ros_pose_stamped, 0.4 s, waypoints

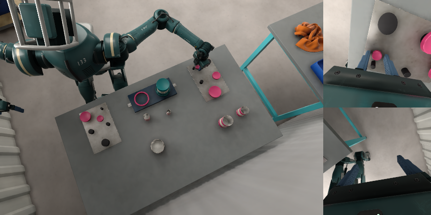R 281 -399 168, 0 0 -100, 0 -100 0, 110. L 31 700 21, 0 0 -100, 91 41 0, 39. Base. Camera 590 399 1146, -25 3 -97, 9 100 0
right_pose: {position: {x: 0.2810, y: -0.3993, z: 0.1679}, orientation: {x: -1.000, y: 0.000, z: 0.000, w: 0.000}}
right_gripper: {position: 0.1100}
left_pose: {position: {x: 0.0312, y: 0.7004, z: 0.0208}, orientation: {x: 0.545, y: 0.838, z: 0.001, w: 0.001}}
left_gripper: {position: 0.0390}
base: {forward: 0.0000, left: 0.0000, turn_left: 0.000}

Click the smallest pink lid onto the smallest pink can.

left_pose: {position: {x: 0.0311, y: 0.7004, z: 0.0206}, orientation: {x: 0.545, y: 0.838, z: 0.001, w: 0.001}}
left_gripper: {position: 0.0000}
